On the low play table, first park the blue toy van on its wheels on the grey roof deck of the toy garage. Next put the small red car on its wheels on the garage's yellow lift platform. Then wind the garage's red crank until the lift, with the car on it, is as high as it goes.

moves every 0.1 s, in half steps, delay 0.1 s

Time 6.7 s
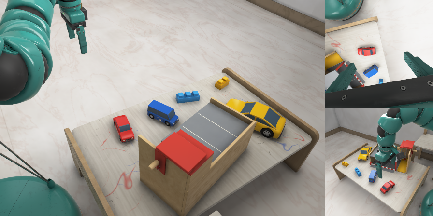C543 R431622462500600500447500585110e426564408

hold
R512508502501494498500e505508506
R534518506499484496495e513516511
R563530514500470494500e541516511
R587540523501458490491
R607548526502448488500
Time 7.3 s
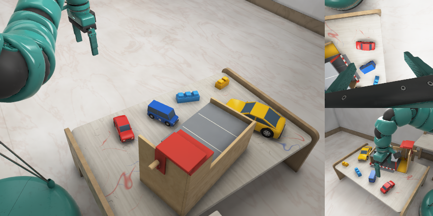C543 R443628465504600500431503572109e434567411

R617548527502440486488
R616546524502436488500
R615540522502434488495
R606532515502434488500
R596526509502434486494
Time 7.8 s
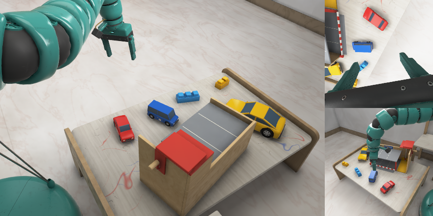C543 R472640470514599505404513524092e457562414

R585516504500434485500
R576510499499434485496
R569504495499436485500
R563496495499436483500
R557494493499436483500
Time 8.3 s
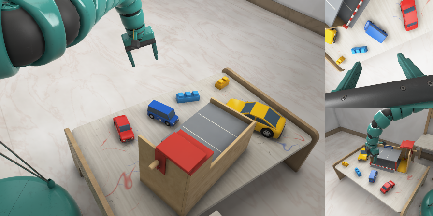C543 R492643470522597514410526466082e469555413

R554496490499436485500
R554498496502440488500
R551506499502442492500
R541510503502452494500
R532508504503466497500
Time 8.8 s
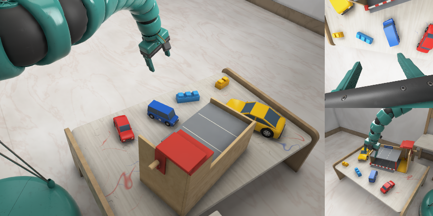C543 R506644469520594526442533426082e479555406

R520502504503480499500
hold
hold
hold
R498500499
hold
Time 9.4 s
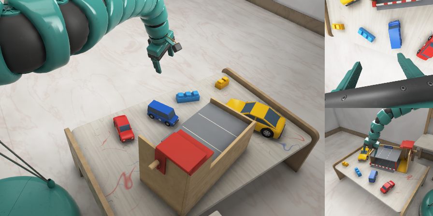C543 R509645470518594529449534421082e482557405

R496498501
hold
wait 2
R498502499
R498510499e501518498
R498524499e501530498
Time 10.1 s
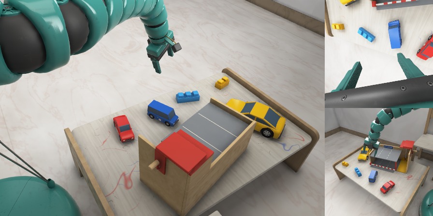C543 R508645470518594529449534421082e481558405

R498536499e500540500
R498544499e500548500
R500552500e499554502
R498558499e499560502
R498550499e500554500
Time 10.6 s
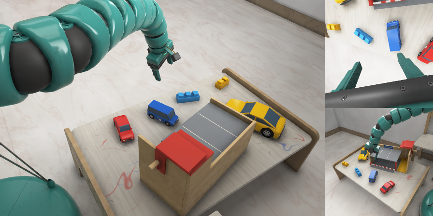C543 R508657470518594529449534421082e481571405

R500544500e500548500
R500544500e502548501
R498544499e500548500
R498540499e500544500
R500538500e502542501
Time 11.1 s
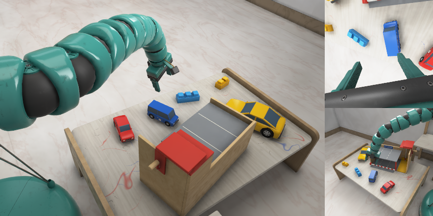C543 R508669470518594529449534421082e481583405

R500542500e502546501
R500544500e500548500
R498544499e500548500
R498542499e500546500
R500540500e500546500
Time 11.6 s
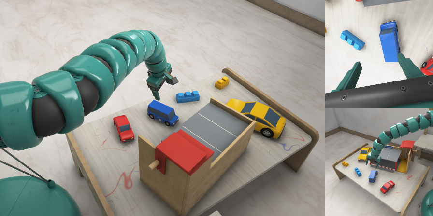C543 R508681470518594529449534421082e481595405

R500534500e502538501
R498526499e503532499
R498514499
hold
hold
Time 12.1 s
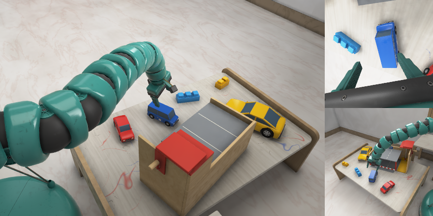C543 R508688470518594529449534421082e481601405

R498502499
hold
hold
R500526500
R500552500500498500500
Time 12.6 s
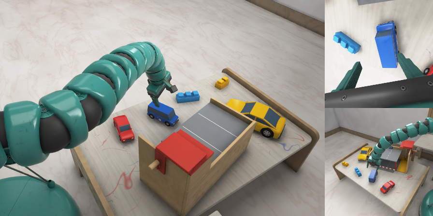C543 R509688470518594529449534421082e481603405

R501572498
R503570499
R500562500
R501546498
R503524499
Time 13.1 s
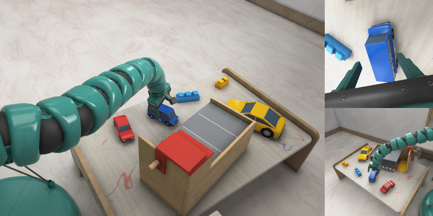C543 R508706470517594529449533420082e478620406

hold
hold
R500500500501500498460
R500500500501500498460
R498498499500500500460
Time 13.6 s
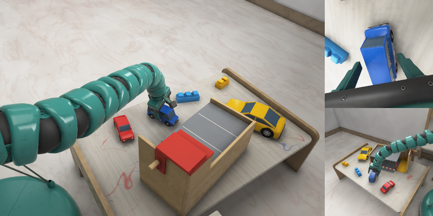C543 R509708470518594529450534421082e478622406

hold
R498498499500500500462
hold
hold
R500492500
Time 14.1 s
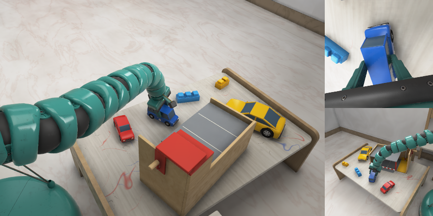C543 R509707470518594529450534421054e478621406

R500480500
R500464500
R500456500e513466493
R502468501
R498488499
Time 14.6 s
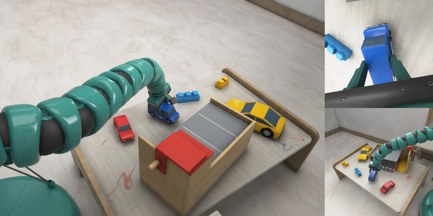C543 R509701470519594529450535421051e480614404

hold
R498498499
hold
hold
R504476495500498500500
R511448491499496502500
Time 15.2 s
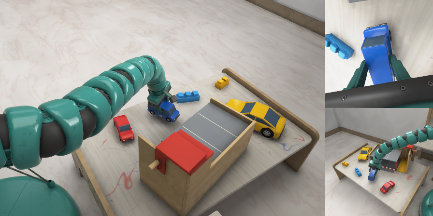C543 R509700470518594529450534421051e481613404

R519414485498496506500
R527392481498498506500
R537384470496500507500
R546382462492502506500
R557396445486510506500
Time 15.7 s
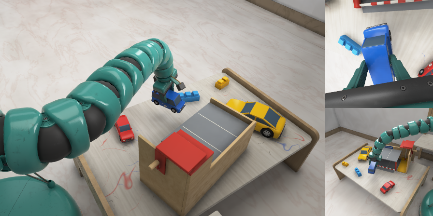C543 R516676464514595527450531419051e489594396

R566412431484514505500
R578436413482518505500
R580464401482520503500
R581488396489520503500
R578504394495516503500
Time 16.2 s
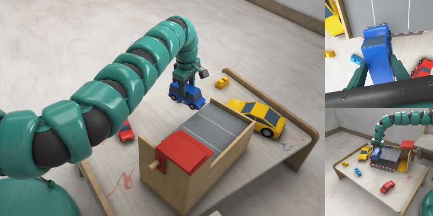C543 R535660443514598512438518424051e501584386

R571514401502510501500
R561520412509504499500
R545516432511502499500
R531510455509500499500
R515502480
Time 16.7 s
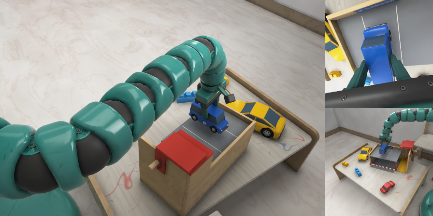C543 R550664421514598516433521429051e510586367

Re506512489
R498498499
hold
R498502499
R497520501
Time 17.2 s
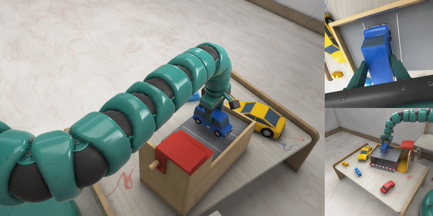C543 R552664419514598517433522429051e510588365

R497538501
R498540499
R501528498
R500512500
R499502502500500500534
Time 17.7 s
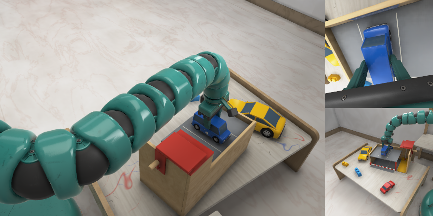C543 R552673419514598516433521429051e510592366

R500500500500500500500
hold
hold
hold
hold
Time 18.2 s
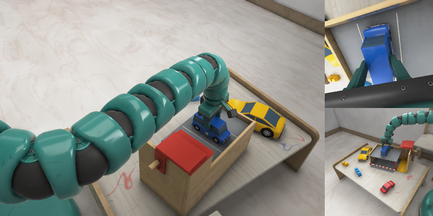C543 R552673419514598517433522429051e510592366

R497500501
hold
hold
hold
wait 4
R500496500
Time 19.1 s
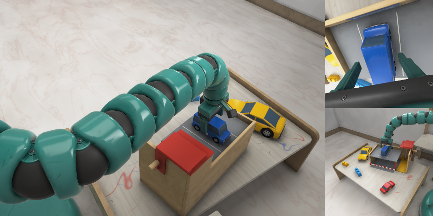C543 R552673419514598517433522429085e510592366

hold
hold
hold
R497474501
R492452504499498502500
R467442525498498508500
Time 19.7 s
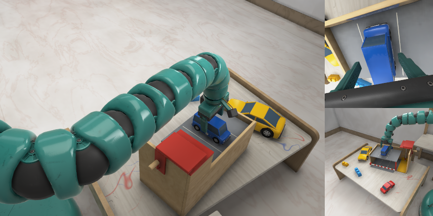C543 R552670419514598517433521429085e510589366

R435452547493498517500
R408466565489500522500
R395478572488504524500
R387492571486508525500
R385504566485512522500
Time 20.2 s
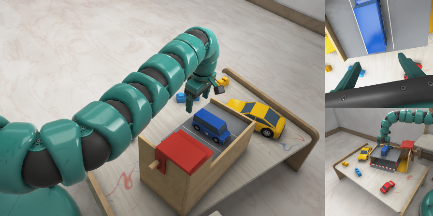C543 R532660433498600510430506428085e504587382

R384518560483518515500
R384532554482524511497
R390550543483528507500
R394564531486528504500
R400576519490526499500
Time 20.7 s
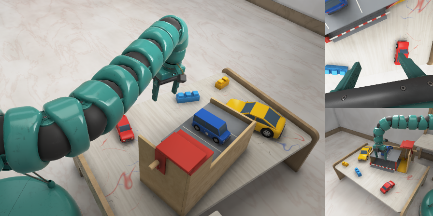C543 R503669447487599496418487445085e490592400

R403582509492524493500
R405582503497520489500
R408580500502516488500
R415576498506510487500
R423568497508504488500e440506510
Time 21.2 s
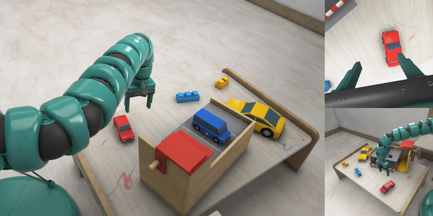C543 R478690449493600494408491461082e473600404

R442548498510500488500e447494515
R461530498507500492500e458484514
R479512500e477490514
hold
hold
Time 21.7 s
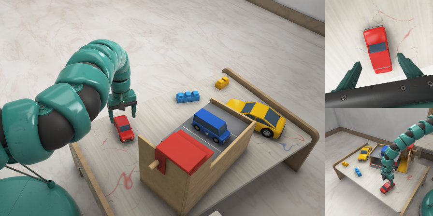C543 R466701448500600499408499462082e464598407

hold
R500520500e498510514
R500544500e494518525
R497558501
R498558499501500498500
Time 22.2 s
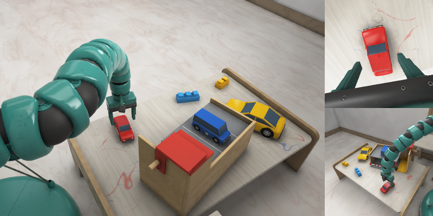C543 R466706449499600500408499462082e464603411

R499552497
R501540498
R501522498
hold
hold
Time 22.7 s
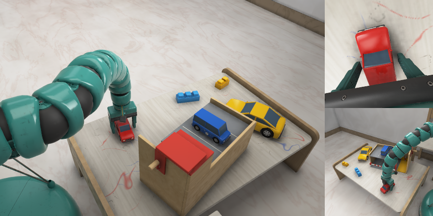C543 R466717448500600500408500462082e463610412

R498498499500500500460
R498500499500500500460
R500500500500500500460
R500500500500500500471
hold
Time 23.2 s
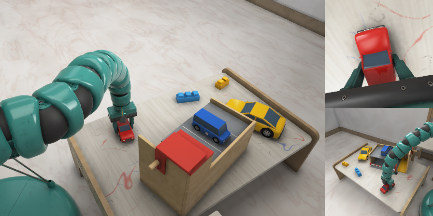C543 R466717448500600500408500462057e463610412

R498498499
hold
hold
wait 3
R496486492500490500500
R491476481500478500500
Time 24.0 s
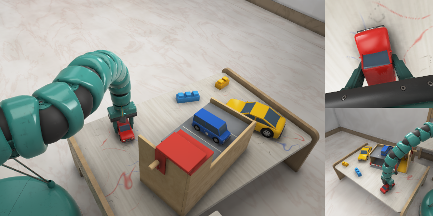C543 R466716448500600500409500459057e463609411

R487482462500460500500
R480492452500446500500e489480475
R478498449500444500500e484484478
R481502454498452499500e483488482
R488508471498468499500e487496494
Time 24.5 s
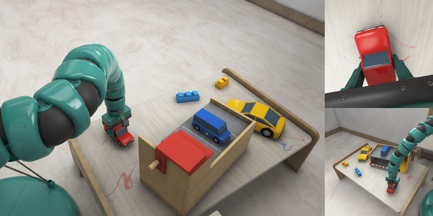C543 R461714436500600500434500425057e460603405

R494516486499484502500e496504507
R497514495e499506508
R498504499500498500528e499502504
R500498500e500500500
Re502504501
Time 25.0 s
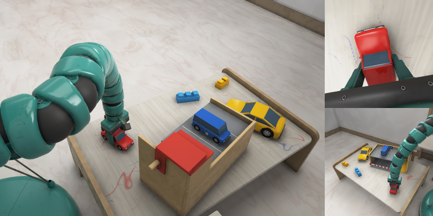C543 R461717434500600500440500420057e459604406

hold
hold
hold
R497498501499500497500
R492496506493500489500
R482494511485500481500e448502546
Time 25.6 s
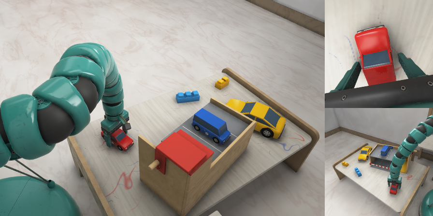C543 R461716435501600499440500420085e457604408

R474494517477500472500e428508555
R472492523475500465500e417528556
R471490524474500462500e418540547
R474490521475500465500e420552540
R475490519475500467500e418568528
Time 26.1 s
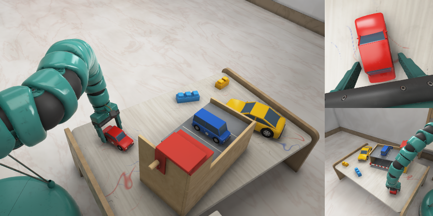C543 R454715440527594479440499420085e437611421

R478492516478500470500e419578516
R484494512483500474500e424578503
R492494504489500482500e444556497
hold
hold
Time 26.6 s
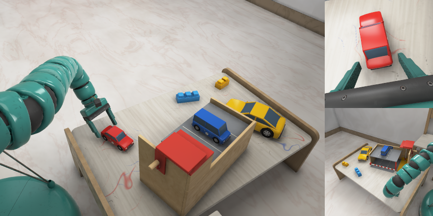C543 R450713443545582465439499421085e422625422

hold
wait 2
R498500499
hold
R498500499
hold
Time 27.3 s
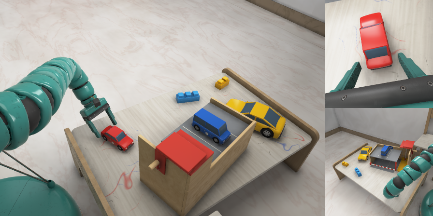C543 R450713443545582465439500421085e422626422

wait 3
R501500498500498500460
R501500498500498500460
R501498498500498500460
hold
hold
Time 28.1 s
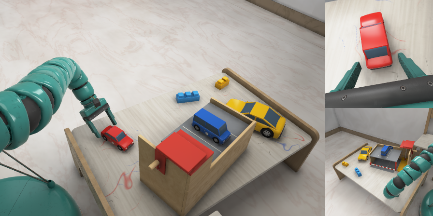C543 R450713443546582466440500420077e422625423

R501500498500502500474
hold
hold
R498498499
R498490499
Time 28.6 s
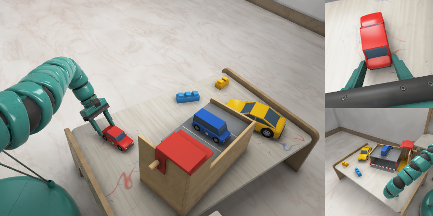C543 R450713443545582466440500420057e422625422

R498478499
R500464500
R499456502
R500470500498500499500
R500486500
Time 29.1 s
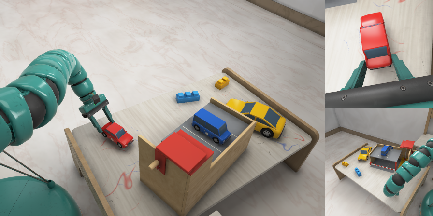C543 R450706443545582466440500420057e424615425

R499496502
hold
R501496498
R512484489498502499500
R524470476498506499500
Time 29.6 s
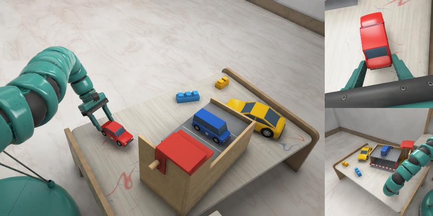C543 R450705442546582465440499420057e425613425

R538468453496512501500
R548476434495514503500
R561502433497512503500
R566526445500508500500e556506482
R553534460503504499500e547522477
